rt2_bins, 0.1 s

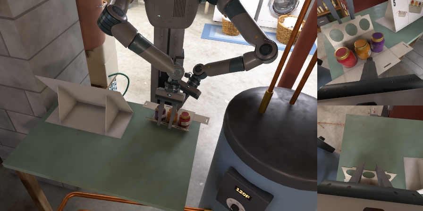R 673 -9 98, 40 -13 -91, -31 -95 0, 44. L 493 48 18, 56 -50 -67, -67 -74 0, 0. Base. Camera 1497 -34 951, -75 -1 -67, -4 100 3

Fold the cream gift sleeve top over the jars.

0 121 130 132 126 121 128 167 128 128 128 128 128 128 254 128 128 128
